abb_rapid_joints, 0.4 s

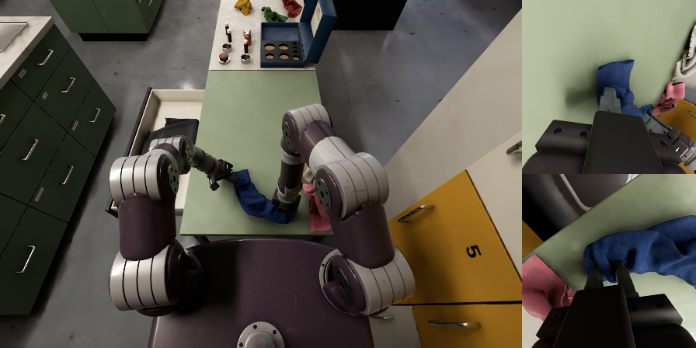R joints -19 55 34 95 2 -5 -144, 350 -91 152, 1 0 -100, 34 94 0, 28. L joints 6 65 53 36 54 45 -52, 483 108 145, 1 -58 -82, 0 -82 58, 0. Torso joints 842. Base. Head 0 60. Camera 10 1 1028, 50 0 -87, 0 -100 0
T_ROB_R: MoveAbsJ [-18.8,55.5,34.0,95.2,2.4,-5.0,-144.0], vmax, fine, tool0;
T_ROB_R: g_MoveTo 27.8;
T_ROB_L: MoveAbsJ [6.4,64.9,52.6,35.7,54.4,45.1,-52.1], vmax, fine, tool0;
T_ROB_L: g_MoveTo 0.0;
Set_torso [841.8];
Set_base [0.0,0.0,0.0];
Set_head [0.0,60.1];

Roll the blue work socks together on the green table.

T_ROB_R: MoveAbsJ [-14.9,49.3,34.6,100.8,2.0,-5.0,-143.8], vmax, fine, tool0;
T_ROB_R: g_MoveTo 33.8;
T_ROB_L: MoveAbsJ [6.4,65.0,52.6,35.7,54.3,45.1,-52.1], vmax, fine, tool0;
Set_base [0.1,0.0,0.0];
